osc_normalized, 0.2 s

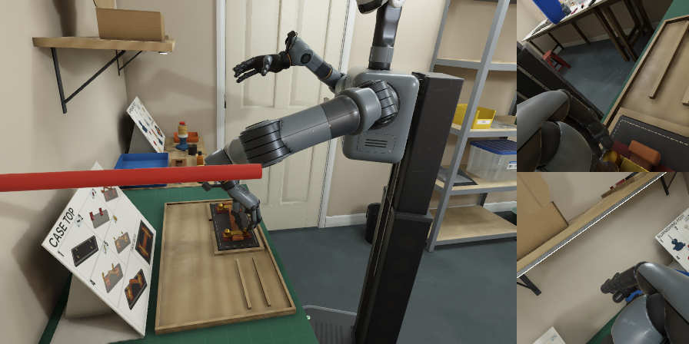R 462 -119 1330, 35 85 -40, 91 -40 -5, 96, tips 17 -13 122, 29 106 124, 6 107 125, -18 107 121. L 402 159 877, 0 2 -100, 99 -13 -1, 14, tips 17 -32 124, 25 -62 124, 6 -62 124, -13 -41 62. Base. Camera 217 1036 1440, 16 -91 -38, -98 -19 5

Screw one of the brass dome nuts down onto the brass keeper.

[0.000, 0.000, 0.000, 0.000, 0.000, 0.000, -1.00, 0.000, 0.000, 0.000, 0.000, 0.000, 0.000, 0.000, 0.000, 0.000, 0.000, 0.000, 0.000, 0.002, 0.002, -0.001, 0.000, -0.014, 0.640, 0.72, 0.000, 0.000, 0.000, 0.000, 0.000, 0.000, 0.000, 0.000, 0.000, 0.000, 0.003, 0.007, 0.000, 0.000, 0.000]
